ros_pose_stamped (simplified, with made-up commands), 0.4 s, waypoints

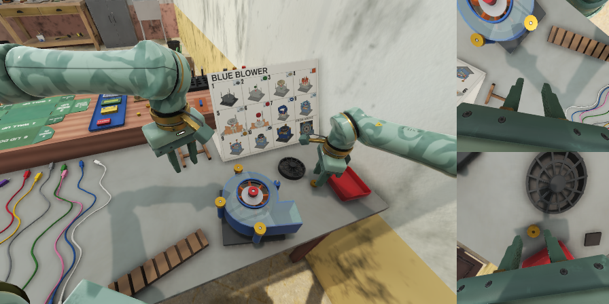R 568 -174 50, 0 0 -100, 100 5 0, 39. L 396 192 204, 0 -1 -100, -79 61 -1, 34. Base. Head 15 46. Camera 156 21 525, 67 18 -72, 26 -97 0
right_pose: {position: {x: 0.5675, y: -0.1741, z: 0.0496}, orientation: {x: -0.688, y: -0.726, z: 0.002, w: 0.001}}
right_gripper: {position: 0.0392}
left_pose: {position: {x: 0.3957, y: 0.1922, z: 0.2039}, orientation: {x: 0.440, y: -0.898, z: 0.004, w: 0.002}}
left_gripper: {position: 0.0337}
base: {forward: 0.0000, left: 0.0000, turn_left: 0.000}
head: {pan: 0.263, tilt: 0.801}

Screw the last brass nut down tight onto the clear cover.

right_pose: {position: {x: 0.5675, y: -0.1747, z: 0.0495}, orientation: {x: -0.689, y: -0.725, z: 0.001, w: 0.001}}
left_pose: {position: {x: 0.4202, y: 0.2551, z: 0.2062}, orientation: {x: 0.599, y: -0.801, z: 0.000, w: 0.002}}
base: {forward: 0.0000, left: 0.0001, turn_left: 0.000}
